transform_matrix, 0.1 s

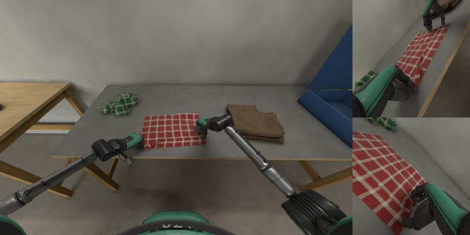R 525 -142 31, 0 0 -100, 96 27 0, 55, tips 15 11 125, 21 82 125, 4 82 126, -13 82 122, -27 81 111. L 436 187 16, 15 -8 -99, -86 48 -17, 0, tips 13 -49 121, 21 -46 124, 6 -51 126, -13 -47 122, -28 -49 109. Base. Head 0 42. Camera 107 0 577, 71 0 -71, 0 -100 0
right matrix: -0.273 0.962 0.003 0.525 0.962 0.273 0.004 -0.142 0.003 0.004 -1.000 0.031; gripper: 0.055; thumb: 0.015 0.011 0.125; index: 0.021 0.082 0.125; middle: 0.004 0.082 0.126; ring: -0.013 0.082 0.122; little: -0.027 0.081 0.111
left matrix: -0.489 -0.859 0.150 0.436 -0.872 0.481 -0.084 0.187 0.000 -0.172 -0.985 0.016; gripper: 0.000; thumb: 0.013 -0.049 0.121; index: 0.021 -0.046 0.124; middle: 0.006 -0.051 0.126; ring: -0.013 -0.047 0.122; little: -0.028 -0.049 0.109
base: 0.000 0.000 0.000
head: 0.001 0.733

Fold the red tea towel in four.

right matrix: -0.209 0.978 0.024 0.532 0.978 0.209 0.012 -0.138 0.006 0.026 -1.000 0.032; gripper: 0.038; thumb: 0.015 0.019 0.125; index: 0.021 0.073 0.125; middle: 0.004 0.073 0.126; ring: -0.013 0.073 0.122; little: -0.028 0.080 0.109
left matrix: -0.488 -0.860 0.147 0.436 -0.873 0.481 -0.084 0.188 0.001 -0.170 -0.986 0.014; thumb: 0.020 -0.078 0.104; index: 0.019 -0.028 0.115; middle: 0.005 -0.038 0.120
head: -0.001 0.733
